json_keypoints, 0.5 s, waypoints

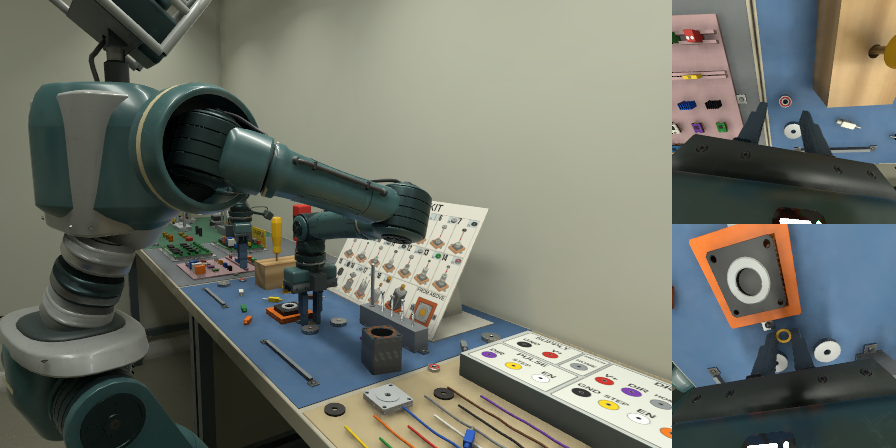R 374 -102 12, 0 0 -100, 97 -25 0, 21. L 473 283 59, 1 0 -100, -50 -87 0, 46. Base. Camera -302 -791 386, 73 66 -16, 67 -74 1
{"right": {"points": [374.4, -101.6, 132.0, 354.6, -96.4, 12.1, 394.0, -106.8, 12.0]}, "left": {"points": [471.6, 283.1, 179.1, 456.5, 254.1, 59.0, 489.4, 311.1, 59.1]}, "base": [0.0, 0.0, 0.000]}

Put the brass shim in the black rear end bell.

{"right": {"points": [377.1, -71.4, 161.9, 357.4, -66.1, 42.0, 396.0, -76.4, 41.9]}, "left": {"points": [471.8, 283.1, 179.0, 456.5, 254.1, 58.9, 489.5, 311.1, 59.0]}}
